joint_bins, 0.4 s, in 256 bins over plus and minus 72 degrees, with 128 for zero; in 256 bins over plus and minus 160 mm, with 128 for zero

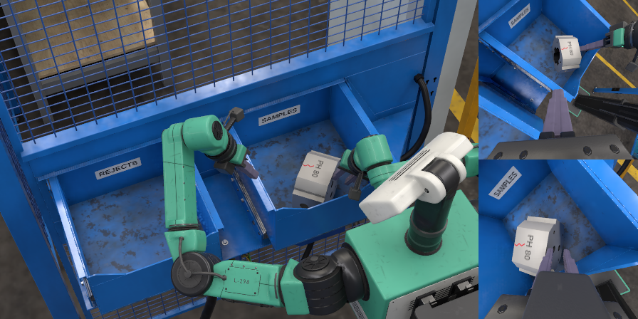R joints 59 38 -75 133 44 -97 127, 429 -41 129, 41 7 -91, -59 -74 -32, 21. L joints 59 56 -34 88 -84 105 -18, 445 187 251, 2 -45 -89, -73 -62 29, 0. Torso joints 861. Camera -568 558 1713, 58 -19 -79, -37 -93 -4

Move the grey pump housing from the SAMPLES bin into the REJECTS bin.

129 124 127 123 128 128 127 126 146 97 114 91 112 122 120 0 128
